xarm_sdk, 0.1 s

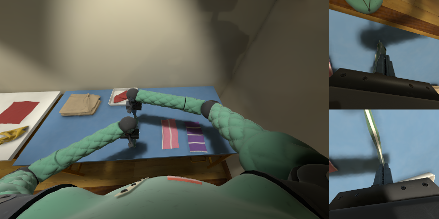R 672 207 948, 0 17 -99, 1 99 17, 2. L 447 210 948, 0 17 -99, 0 99 17, 2. Base. Camera 138 0 1667, 61 -4 -79, -6 -100 0
right.set_servo_cartesian([672.2, 207.1, 947.8, 170.1, 0.1, 179.4])
right.set_gripper_position(17)
left.set_servo_cartesian([446.5, 209.6, 948.3, 170.1, 0.1, 179.7])
left.set_gripper_position(17)
base.move(0.0, 0.0, 0.0)

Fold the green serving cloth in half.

right.set_servo_cartesian([672.2, 207.1, 947.7, 170.1, 0.1, 179.4])
right.set_gripper_position(0)
left.set_servo_cartesian([446.6, 209.7, 948.1, 170.1, 0.1, 179.7])
left.set_gripper_position(0)
